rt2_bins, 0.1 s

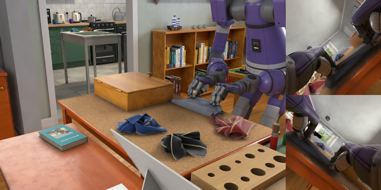R 409 -67 810, 70 0 -71, 71 11 70, 0, tips 15 38 125, 22 51 126, 3 46 125, -12 47 122. L 428 81 818, 70 1 -71, -70 17 -69, 0, tips 15 -38 125, 21 -52 126, 5 -49 127, -13 -47 121. Base. Camera 1370 905 1239, -53 -79 -30, -83 56 -1

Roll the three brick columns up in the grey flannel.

0 128 128 128 128 128 128 254 128 128 128 128 128 128 128 128 128 128 128 128 128 128 128 128 126 128 254 128 128 128 128 128 128 128 128 128 128 128 128 128 128 128
